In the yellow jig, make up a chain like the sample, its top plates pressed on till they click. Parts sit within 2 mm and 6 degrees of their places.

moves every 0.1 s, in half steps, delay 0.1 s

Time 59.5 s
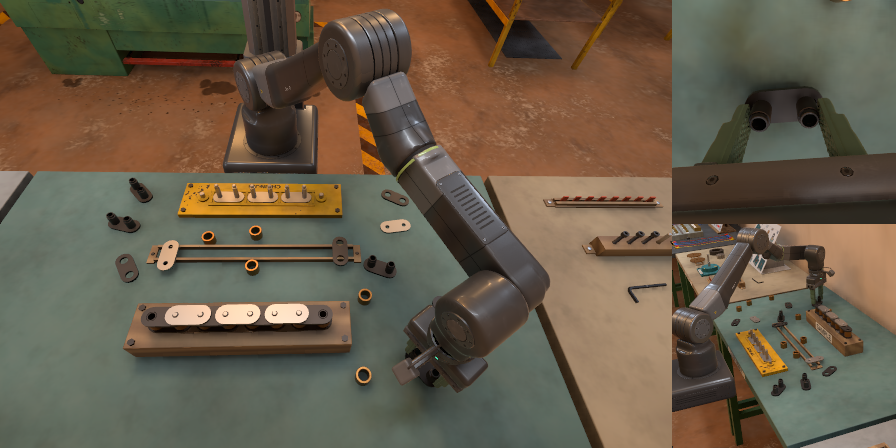C553 R544649284500600500439500579057e511558364

R463456567500482500500
R454484586500478500500
R449496593500474500500
R446496595502474500500
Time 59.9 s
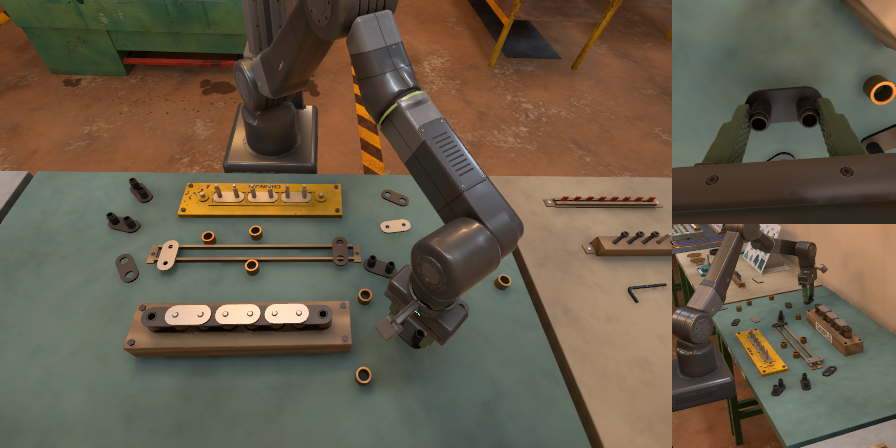C553 R536642299501600500428501570057e505542374

R446498595502474502500
R448498595500474502500
R448496595500474500500
R448494595502474500500
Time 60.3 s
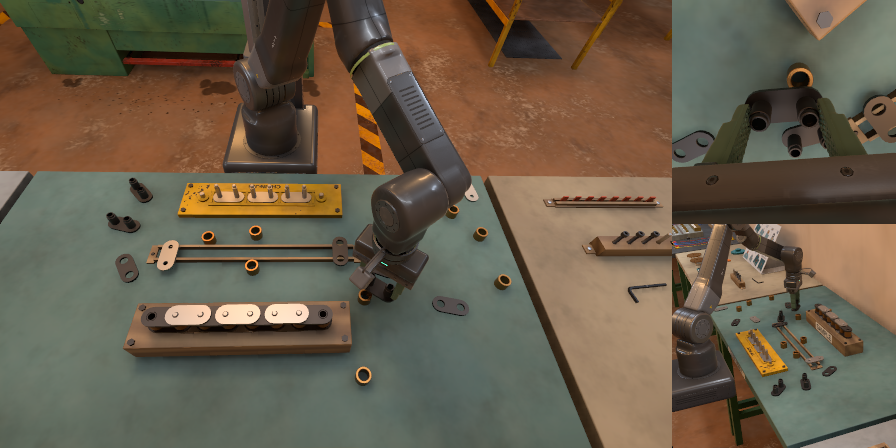C553 R524642320500600499416500554057e497529386

R449494593502474500500
R449490593500474500500
R449484593500474500500
R448480595502474500500
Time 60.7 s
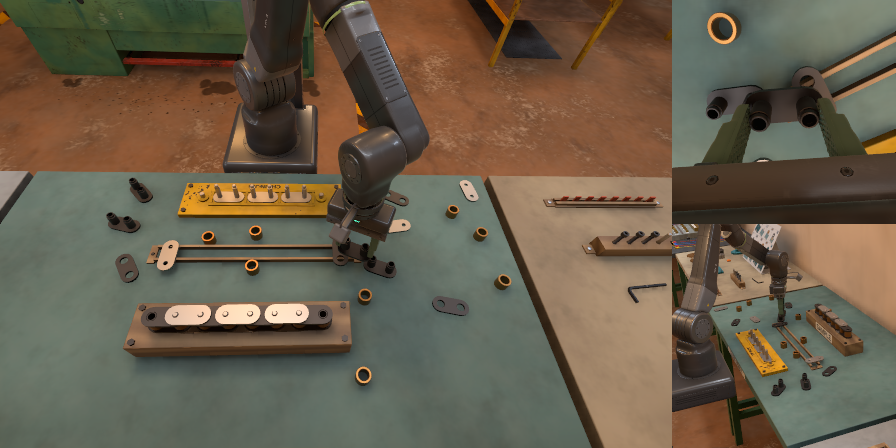C553 R513641340500600500407500536057e489519400

R449478593502474500500
R449474591500474500500
R449474591500474500500
R449476591502474500500
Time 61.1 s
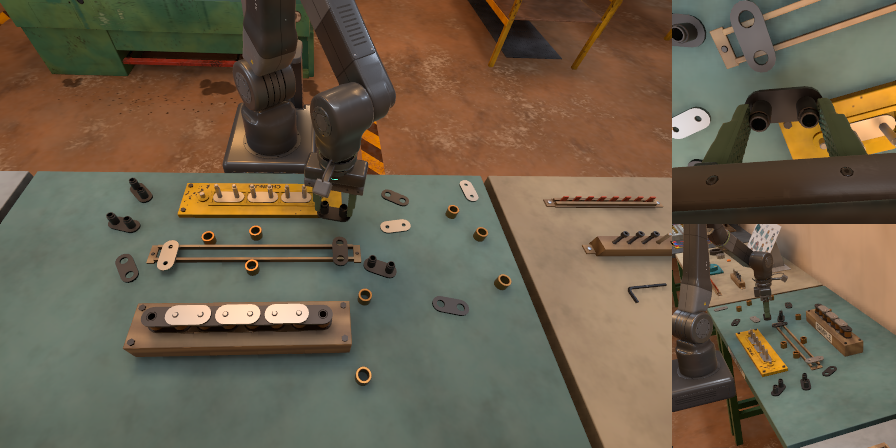C553 R503636360500600500401501517057e479511416

R454482588502476500500
R457492578500478502500
R469508554500484502500
R483518530502492500500
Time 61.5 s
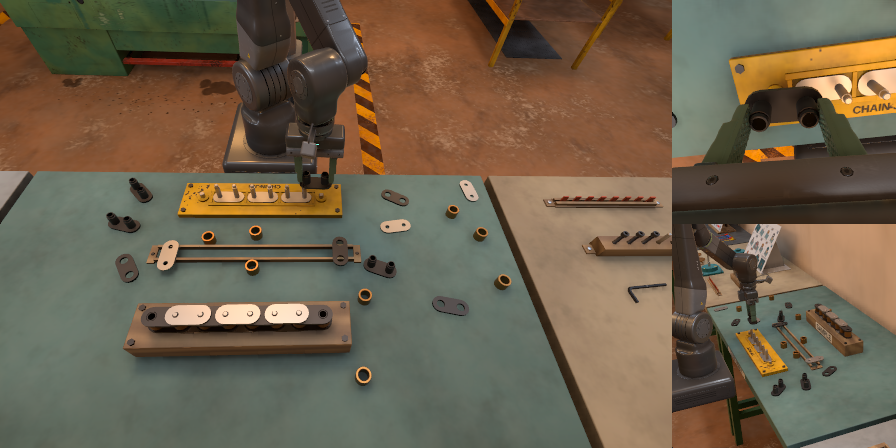C553 R493634378500600499400500499057e466507433

R494514511502496500500
hold
hold
hold
hold
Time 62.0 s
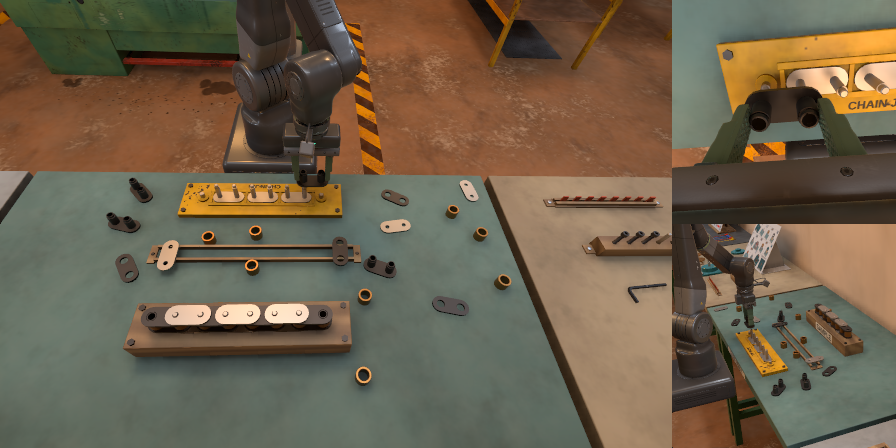C553 R492636380500600500400500496057e466507433

hold
R500500498
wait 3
R500508500500502500500
R500516502
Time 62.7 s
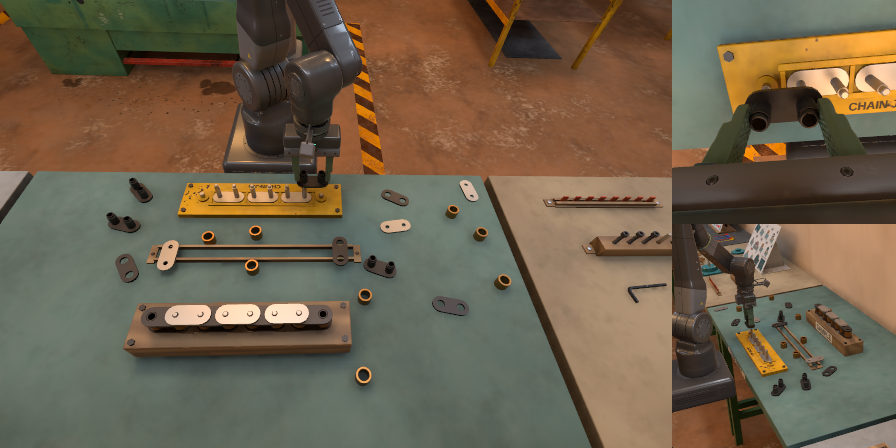C553 R492636380500600500400500496057e466507433

R500518502
R500516500
R498516500
R498512500
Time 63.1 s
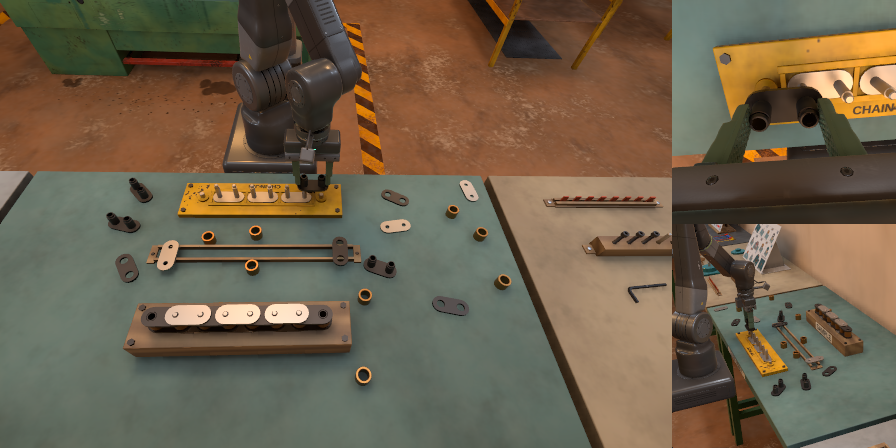C553 R492640380500600500400500497057e469507430

R498506502
R500502500
R500500500
hold
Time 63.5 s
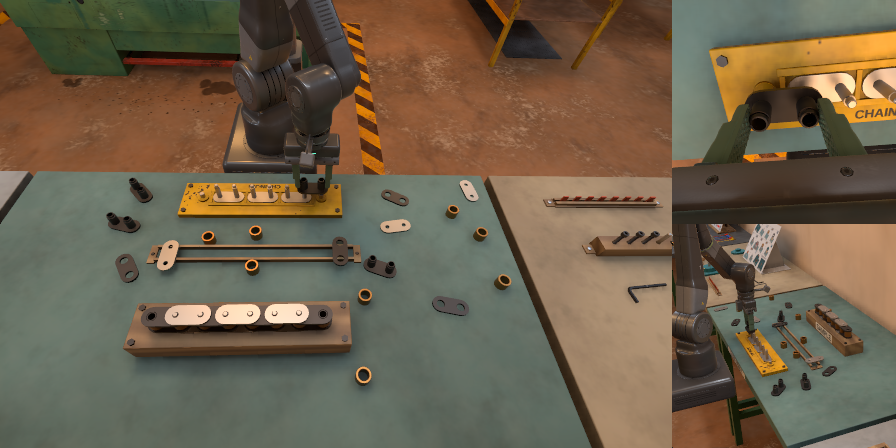C553 R492642380500600500400500497057e471507428

hold
R500512500
R500524500
R500526500
R498520502
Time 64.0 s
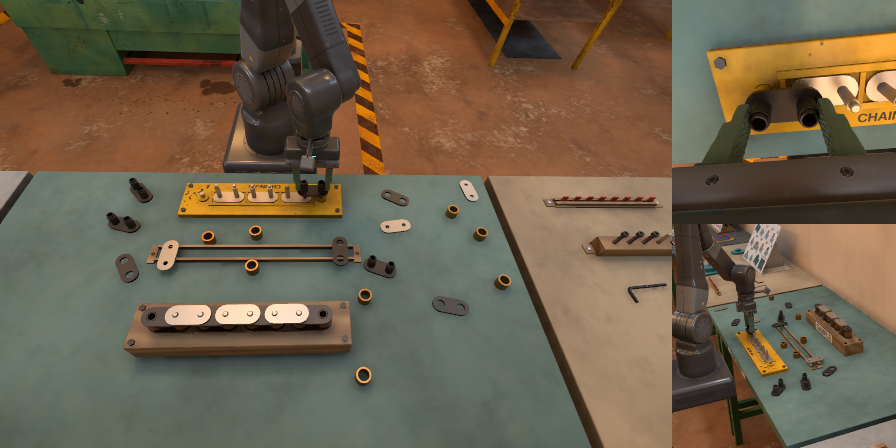C553 R492645380500600500400500497057e473508425

R498516502
R500514500
R500508500
hold
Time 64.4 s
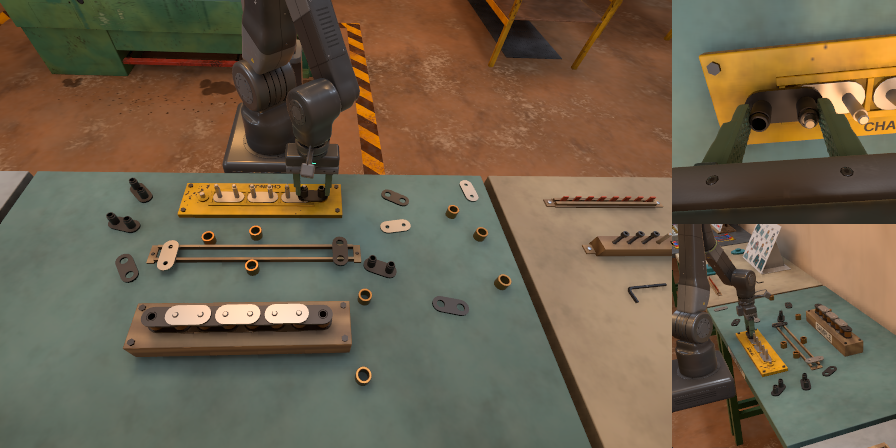C553 R492649380500600500400500497057e477509421

hold
R498500500500502500510
R498500500500502500508
hold
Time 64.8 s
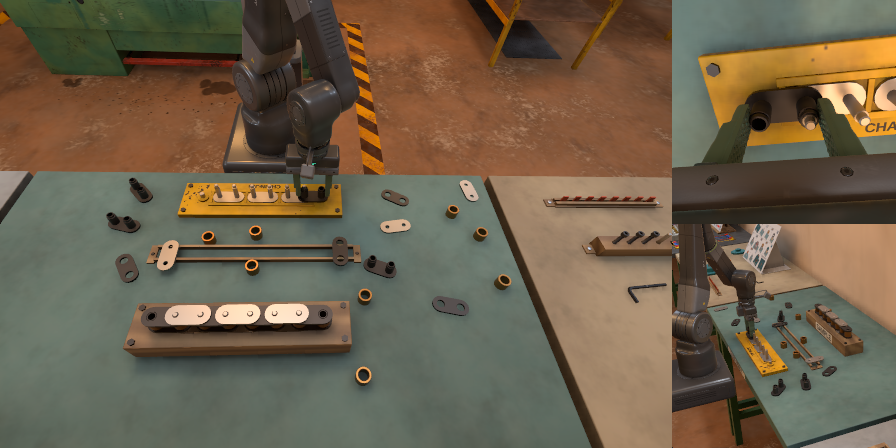C553 R492649380500600500400500498057e477509421

hold
hold
hold
R500492502
R500476502
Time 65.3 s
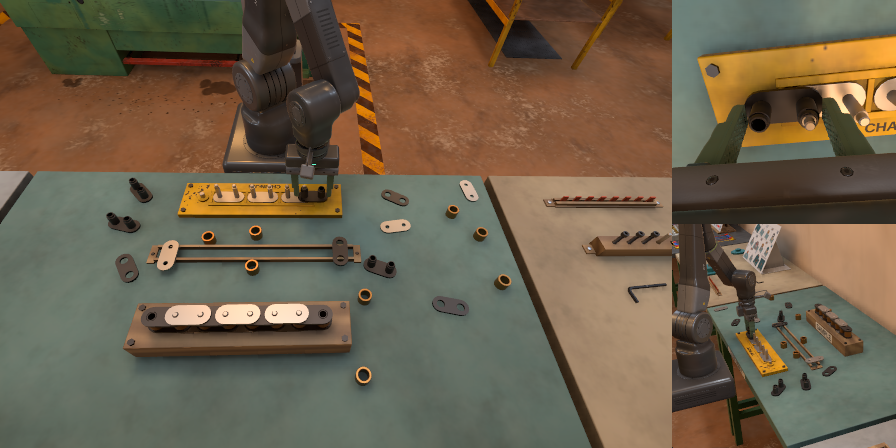C553 R492649380500600500400500498065e477509421

R503452496
R506428491500502498500
R523434473500508500500
R545464444500514500500
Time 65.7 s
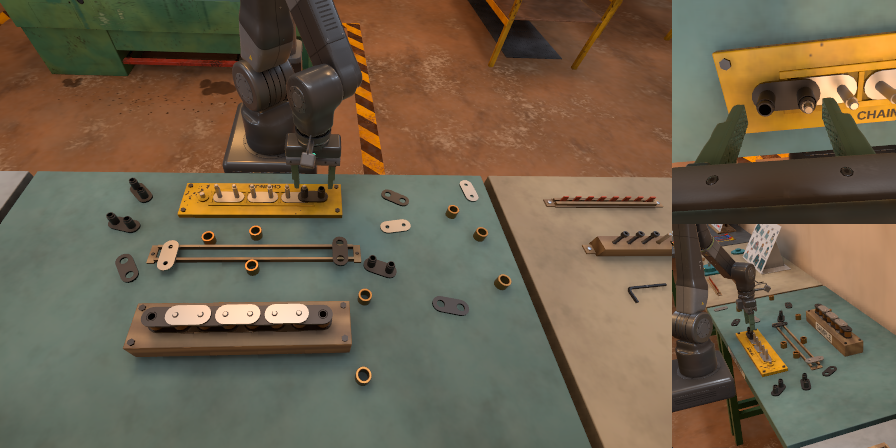C553 R493640379500600500400500499065e469507430

R565492423502516500504
R568502416502518500500
R568504418500520500500
R568504420498520500500
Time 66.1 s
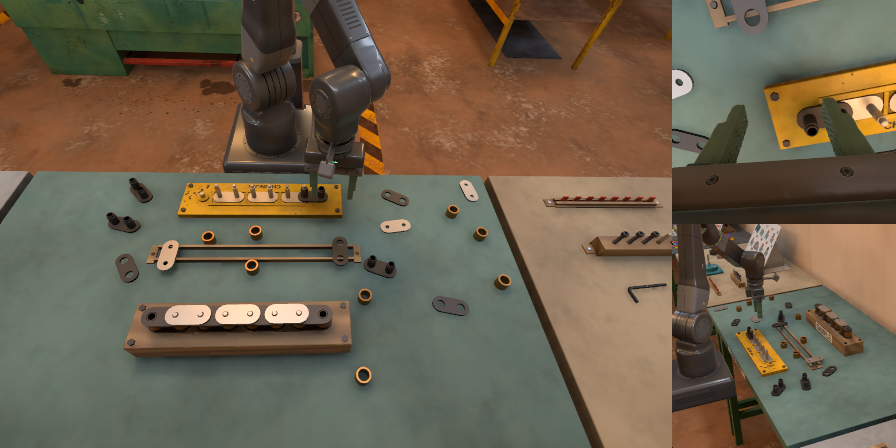C553 R505635364500600501401500510068e477509421

R568504420498518500500
R568504418498518500500
R563508421500518500500
R558514428500516498500
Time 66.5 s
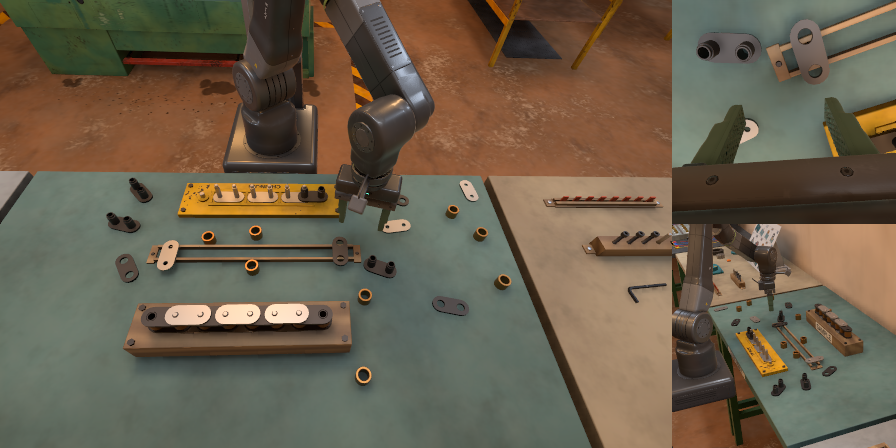C553 R520636346499600500403499525069e488516407

R543524446498512498500
R523530473498508500500
R508526491
hold
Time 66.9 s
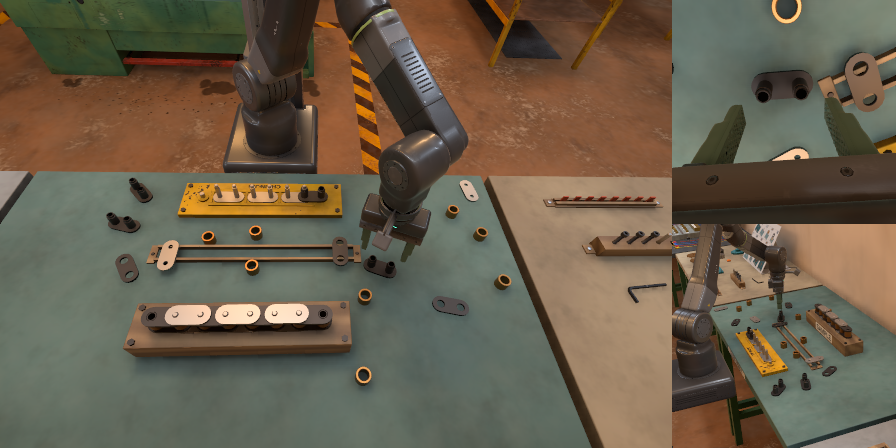C553 R530641334499600501406499534069e497523397

hold
hold
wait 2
R497498504
hold
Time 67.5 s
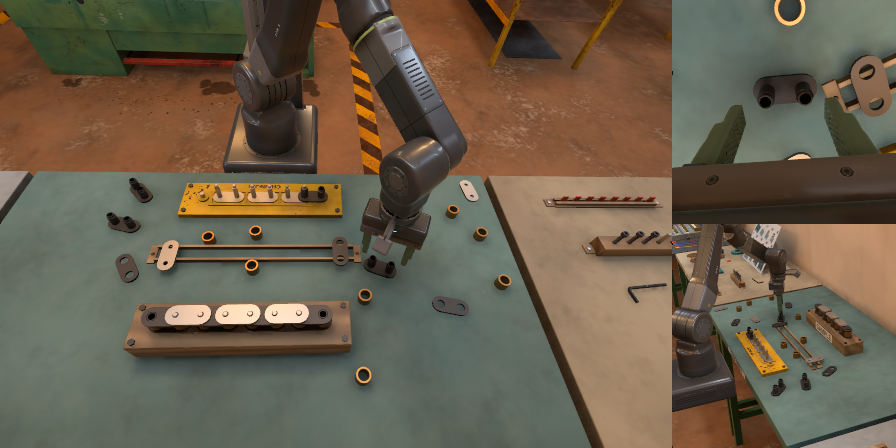C553 R530643334499600500406499534069e498523396

hold
hold
R497512504
R497526504
R497536504
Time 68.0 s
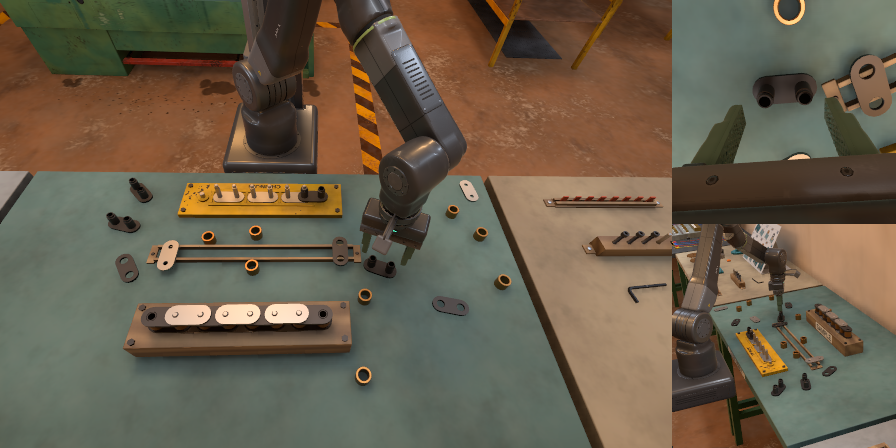C553 R530644334500600500406500534069e498524396

R498540502
R498534502
R498524502
R498512502
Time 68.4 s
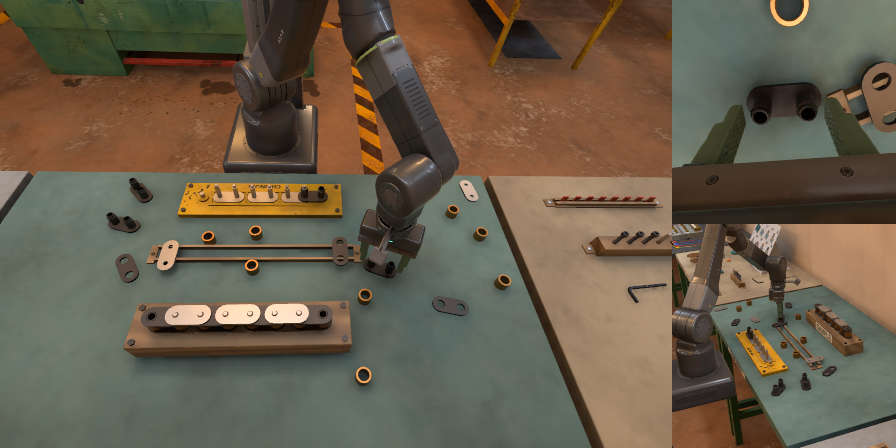C553 R530652335499600500406499534069e501527392

hold
hold
R498498502500500498460
R498498502500500498460
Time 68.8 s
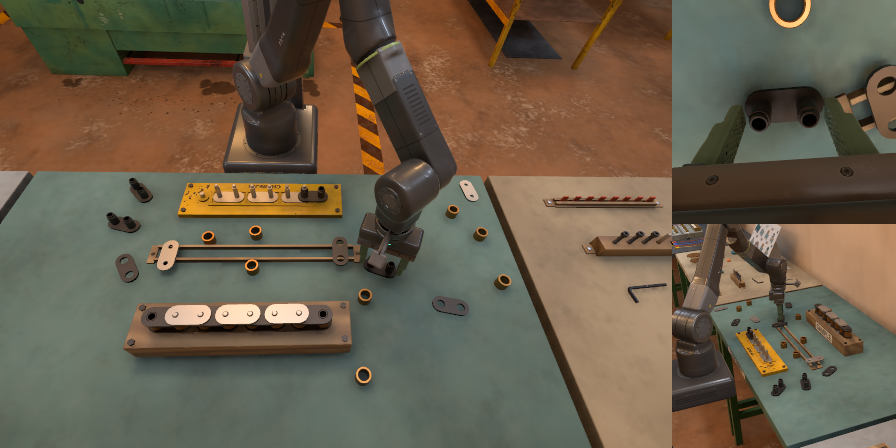C553 R530654335500600500406499534069e502528392

R498498502500500500460
R498498502500500500460
R498498502500500500490
R498498502500500500490
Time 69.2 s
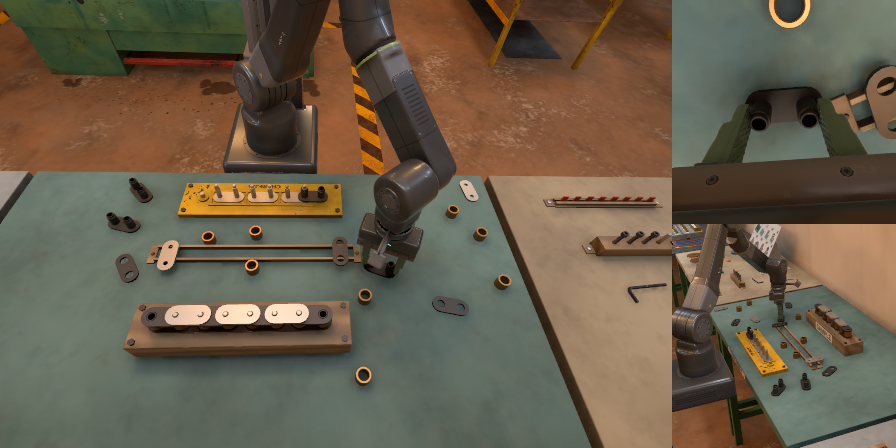C553 R530654335500600500406500534057e502528391

R498498502500500500490
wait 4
R500482502
R497462504
R484442512498498500500
R468434525498494500500
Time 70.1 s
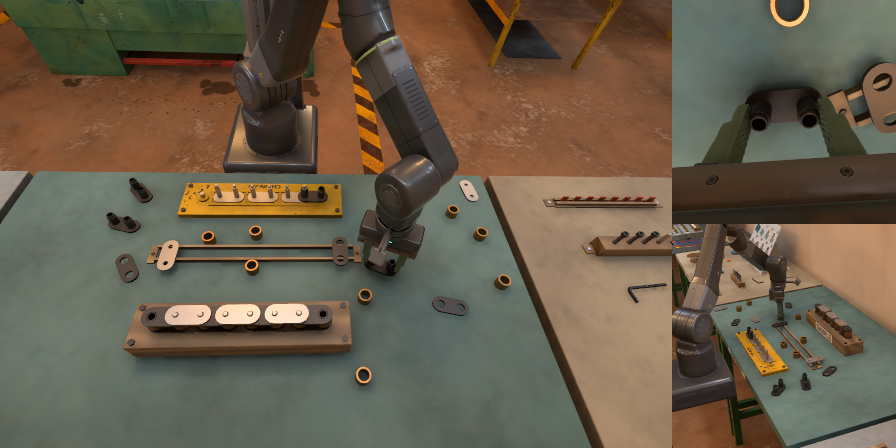C553 R530650335500600501406500534057e500526393

R444446544500490500500
R426466557502486500500
R419476562500486500500
R417478564500486500500
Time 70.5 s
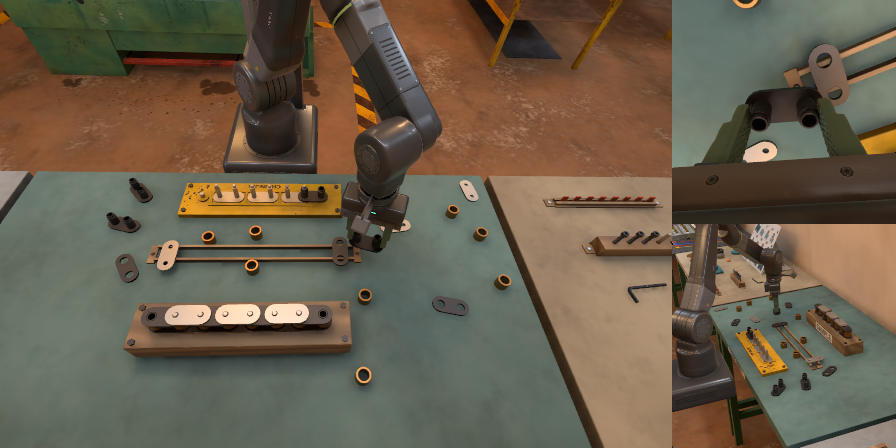C553 R519640343500600500404500527057e490517404

R417480566500484500500
R417480564502484502500
R417482564500484502500
R417484564500484500500
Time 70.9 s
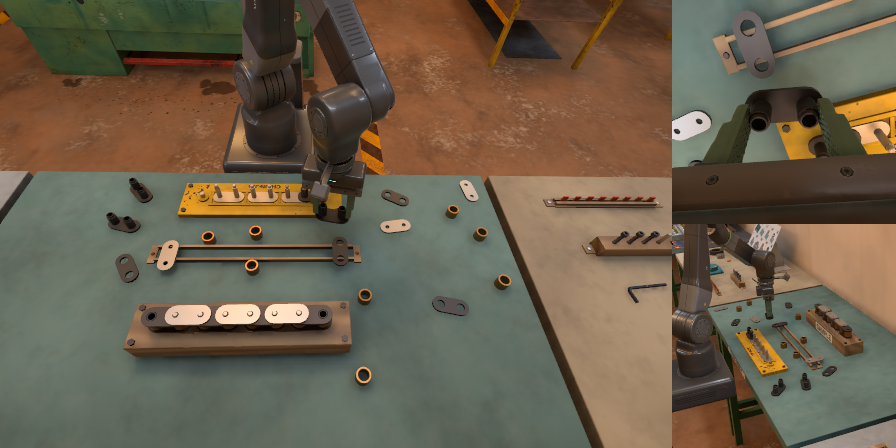C553 R501635357500600500401500516057e477510417

R417490566500484500500
R419494564502486502500
R421498560502486502500
R429502553500486500500
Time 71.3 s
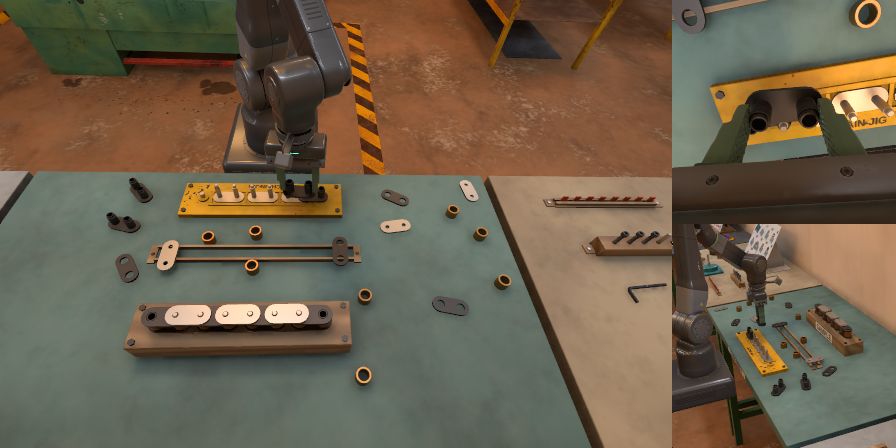C553 R483633371501600500400501504057e465507431

R451510539500490500500
R474518520
R489514506502498502500
hold
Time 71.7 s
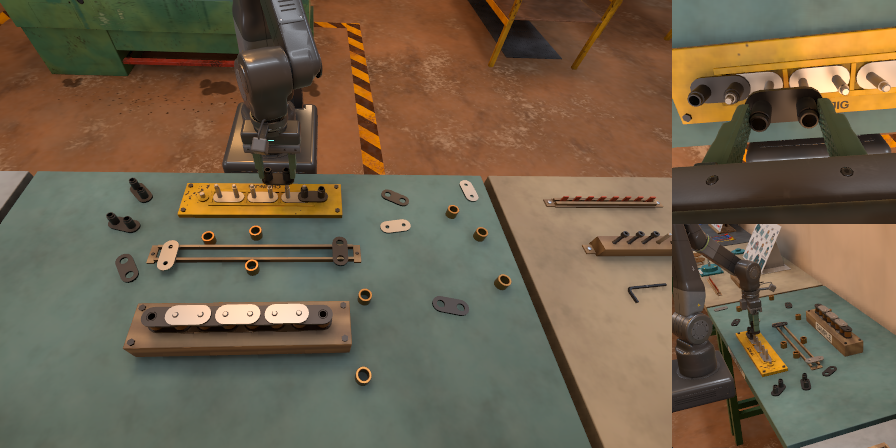C553 R472635379501600500400501497057e461506438

R500500500
hold
hold
R500506500
R500514500
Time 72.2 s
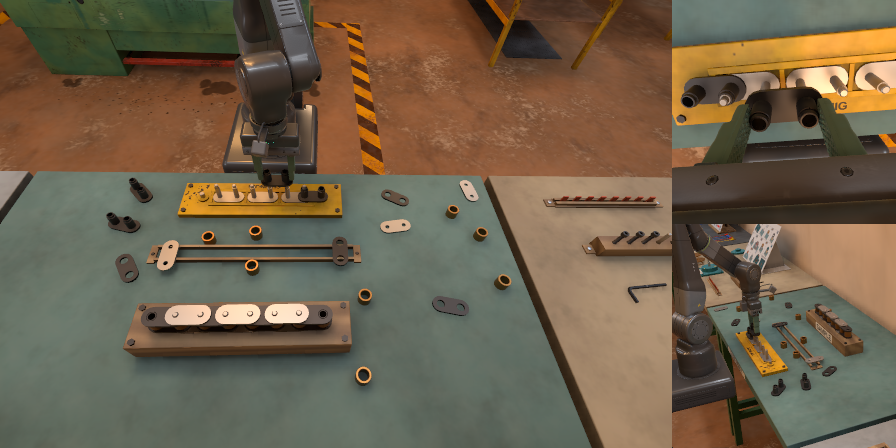C553 R472636379500600500400500496057e461506437

R500518498
R500518498
R500516500
R500512502
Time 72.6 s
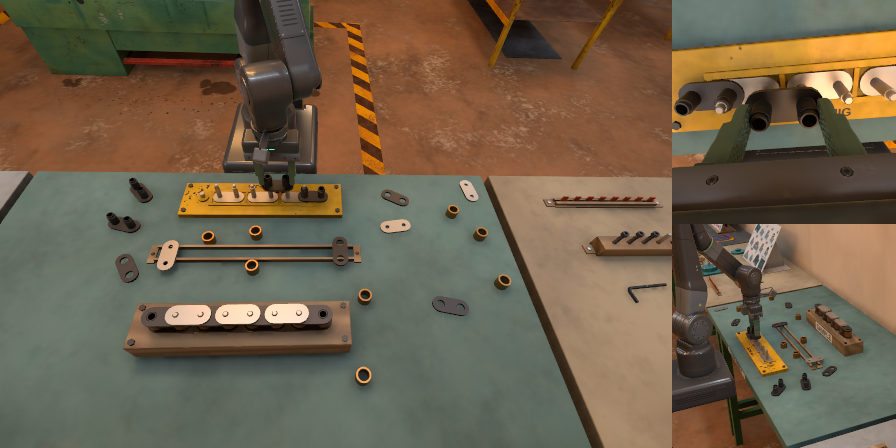C553 R472640379500600500400500496057e463507433

R500506502
hold
hold
R500512502
R500526502
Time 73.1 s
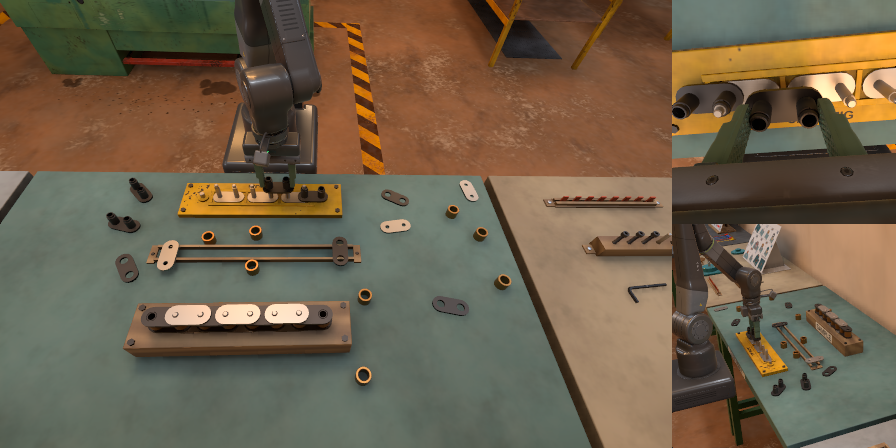C553 R472642379500600500400500496057e464507431

R500528500500500500500
R500522502
R500516502
R498514502
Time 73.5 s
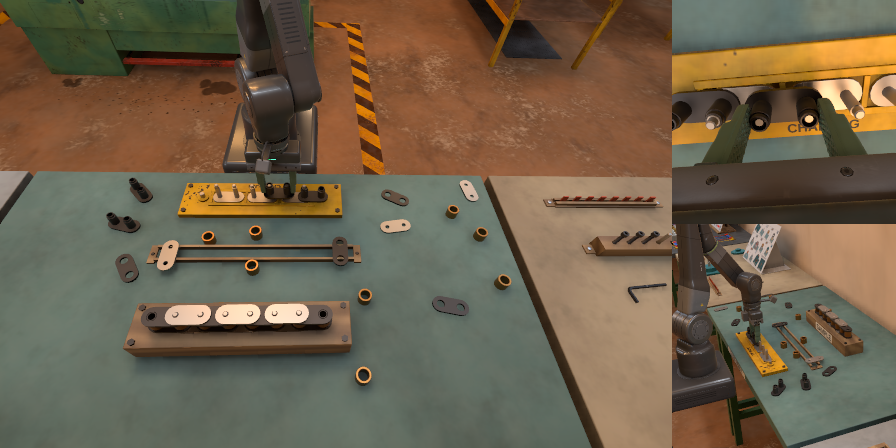C553 R472647379500600500400500496057e468508424

hold
R500502502
hold
hold
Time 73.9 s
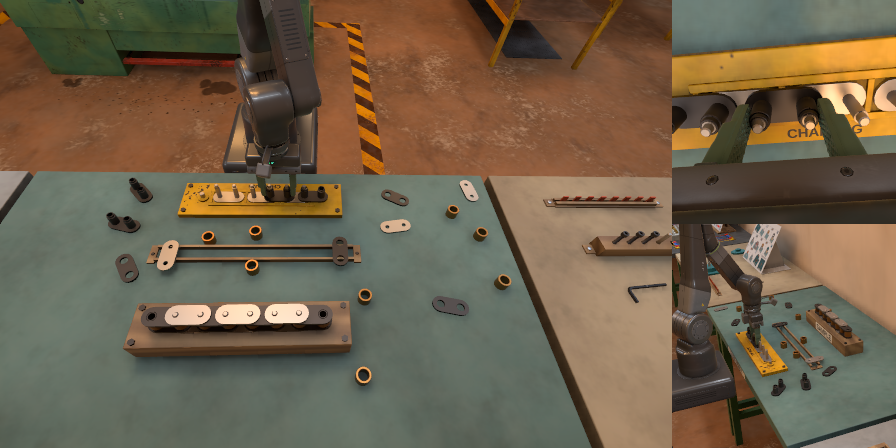C553 R472649379500600500400500496057e469508422

R500500502500500500510
R500500502500500500508
hold
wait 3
R500490498
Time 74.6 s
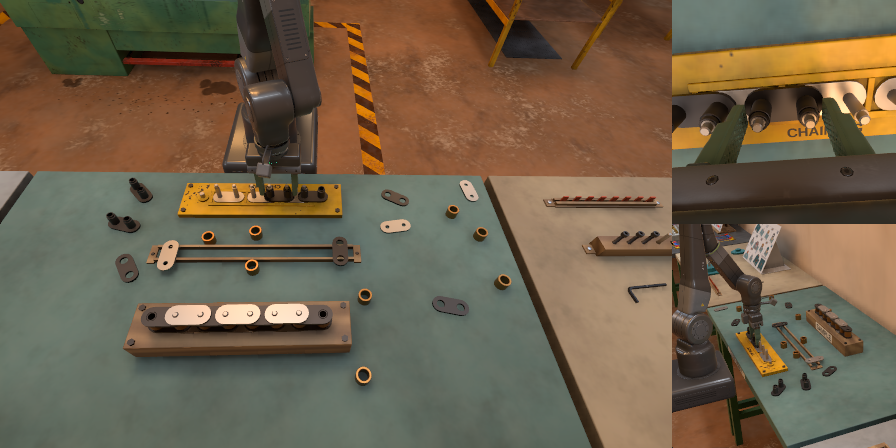C553 R472649380500600500400500496065e469508422

R500474500
R494450501500502500500
R484428501500506500500
R459434502500514500500
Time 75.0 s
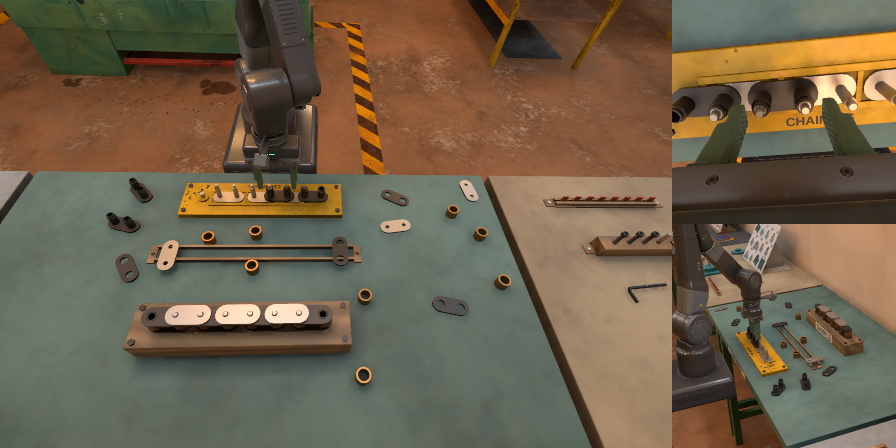C553 R471641379500600500400500498065e465507429

R422466504500520500500
R398492504500526500504
R392502503502528502500
R390504503502530502500
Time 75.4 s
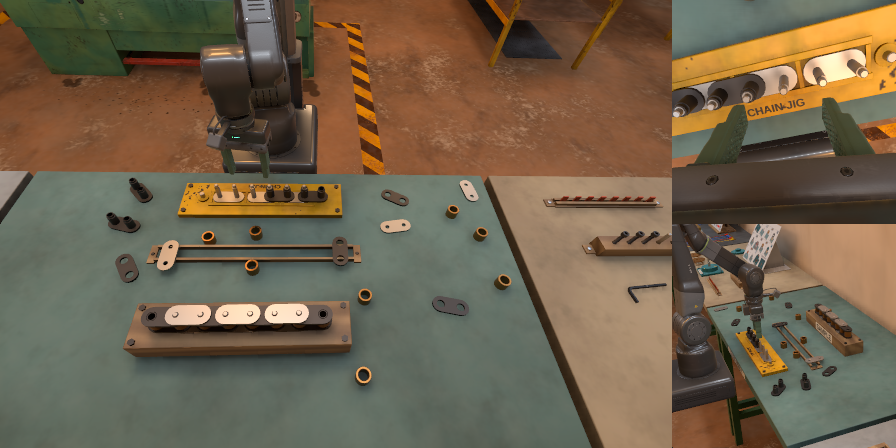C553 R454634380501600500401501514065e459506441

R390504505500530502500
R390504507500530502500
R390506505502530502500
R388506504502530502500
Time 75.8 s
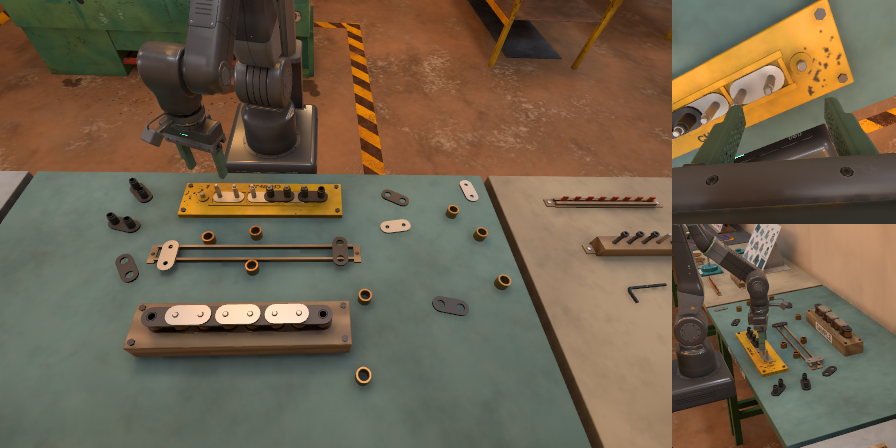C553 R431635381501600500406501535069e459506436

R388506504502530502500
R390504505499532504500
R390504505499530504500
R394508505502528502500
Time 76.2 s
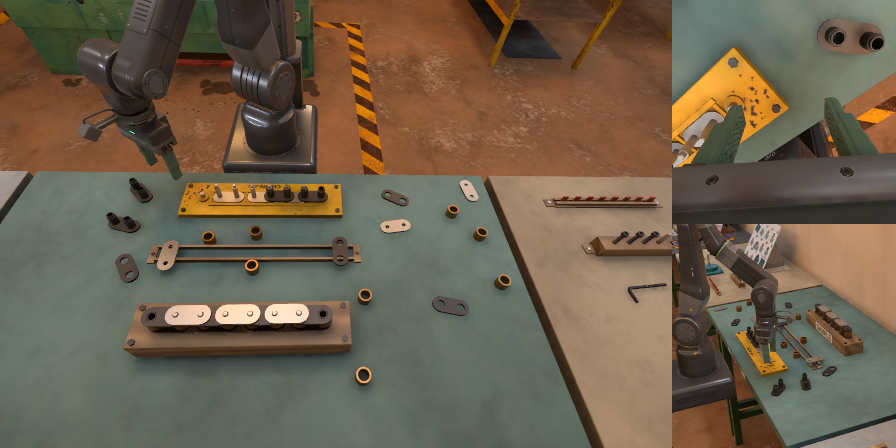C553 R407636382501600499417501556069e452507426

R400516504502526502500
R422526504502520502500
R457534503500512502500
R486530502500506502500
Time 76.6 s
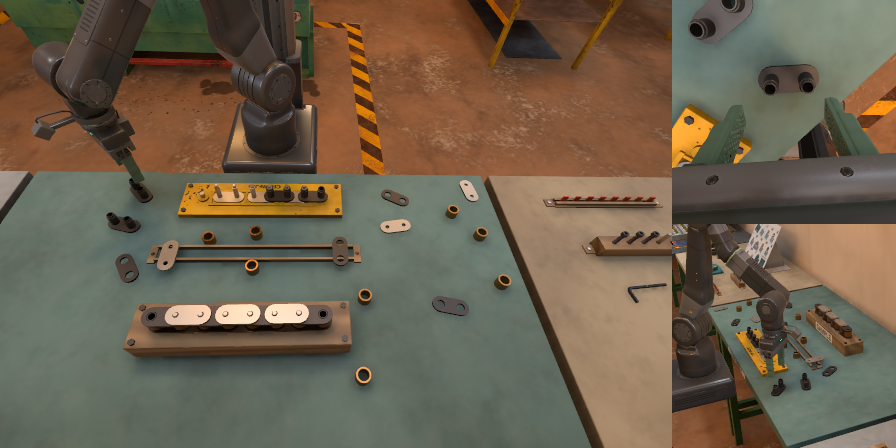C553 R388640383501600500427500569069e440511417

hold
hold
hold
hold
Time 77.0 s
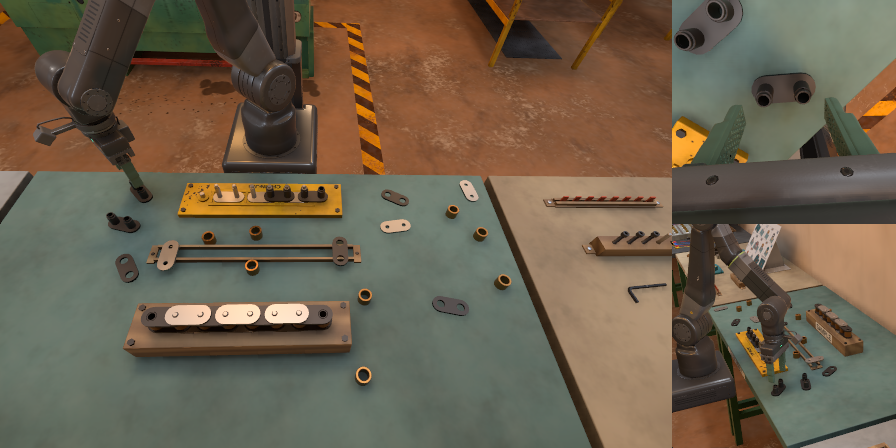C553 R387643383500600500428500570069e437512414

hold
R502502498
hold
R504500501
hold
R502498500
